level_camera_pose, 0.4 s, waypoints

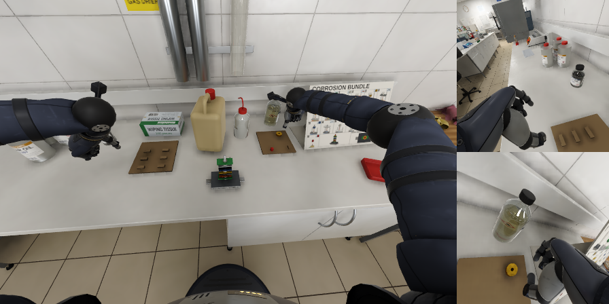R 296 472 631, 0 100 -1, 52 1 85, 14, tips 17 26 106, 18 68 108, 6 44 75, -10 40 66, -21 39 60. L -412 360 355, -8 92 38, 98 0 20, 39, tips 15 -9 124, 15 -84 125, 7 -44 74, -10 -40 66, -21 -39 60. Base. Camera 561, 0 73 68, 100 0 0
R574618408500600499552501585014t500500500i500500500m500500500r500500500l500500500 L397590339492592538598500520039t500500500i500500500m500500500r500500500l500500500 B500500500

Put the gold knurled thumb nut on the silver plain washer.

R574618408500600500552500585021t501493509i498510510m499500500 L397590339492592538598500519039t499500500i500500501r500500501l499499499 B499500500
